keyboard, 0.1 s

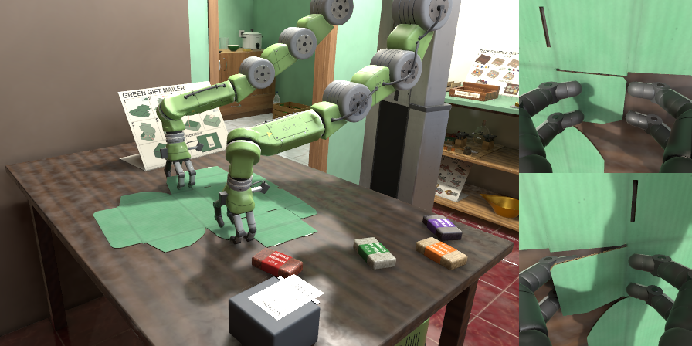R -244 538 1285, 11 98 -17, 52 -20 -83, 47, tips 18 -32 130, 18 31 131, -18 31 131, -18 -32 130. L -60 539 989, -11 98 18, 52 21 -83, 46, tips 19 30 131, 18 -32 130, -18 -32 130, -18 32 131. Base. Camera 544, 1 35 94, 100 -2 0

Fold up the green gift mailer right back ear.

R> r1 x3 thumb 0 2 0 index 0 -2 0 middle 0 -2 0 ring 0 3 0 L> z3
